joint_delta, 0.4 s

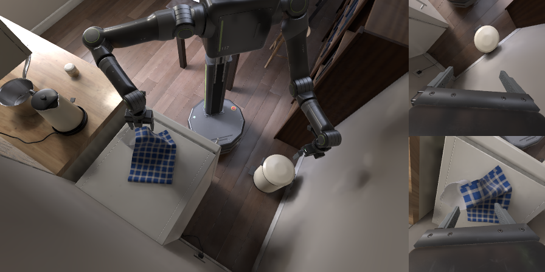R joints -15 84 117 71 -80 40, 344 -515 202, 4 -12 -99, 26 96 -11, 82. L joints 45 9 59 11 -102 6, 641 234 107, 0 0 -100, 0 100 0, 110. Torso joints 855. Camera 836 -354 1103, -38 11 -92, 25 97 1

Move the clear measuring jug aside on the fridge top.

R438499503395547672484 L500500499500500500500
